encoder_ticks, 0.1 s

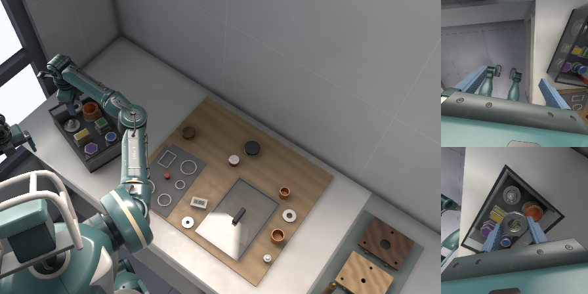R joints 90 34 -81 56 86 -98 -31, 599 -295 945, -1 1 -100, 79 -61 -1, 52. L joints 108 5 -91 75 -73 95 -109, 463 -42 1028, 0 0 -100, 0 -100 0, 110. Torso joints 334. Base. Camera -497 -93 2386, 40 -31 -86, -58 -81 3
3076,2439,1127,2689,3023,930,1699,52,3274,2099,1013,2897,1216,3130,804,110,334,0,0,2048

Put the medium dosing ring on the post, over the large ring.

3057,2371,1125,2615,3003,961,1687,48,3273,2098,1013,2895,1216,3130,804,110,334,0,0,2048
